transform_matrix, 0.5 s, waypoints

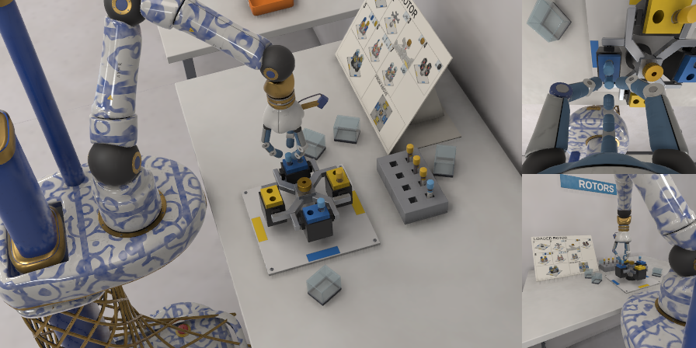R 435 -25 1059, 0 0 -100, -49 -87 0, 24, tips 0 -20 146, 17 10 146, -18 10 147. Base. Camera 187 -1286 2358, 10 68 -73, 96 -26 -11
matrix: 0.873 -0.488 0.003 0.435 -0.488 -0.873 0.001 -0.025 0.002 -0.003 -1.000 1.059; gripper: 0.024; thumb: 0.000 -0.020 0.146; index: 0.017 0.010 0.146; middle: -0.018 0.010 0.147
base: 0.000 0.000 0.000

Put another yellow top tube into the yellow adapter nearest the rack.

matrix: 0.895 -0.443 0.040 0.493 -0.444 -0.896 -0.002 -0.029 0.037 -0.016 -0.999 1.075; gripper: 0.025; thumb: 0.000 -0.021 0.147; index: 0.018 0.010 0.147
